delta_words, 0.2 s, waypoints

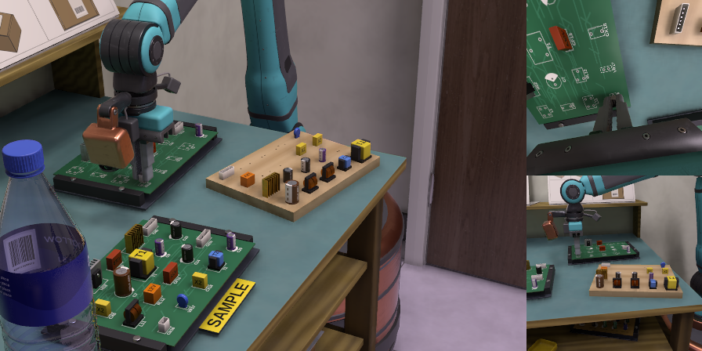R -217 688 1329, 0 100 0, 92 0 -40, 8. Camera 1582, -1 46 89, 100 2 0

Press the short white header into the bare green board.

R down 10 close 8
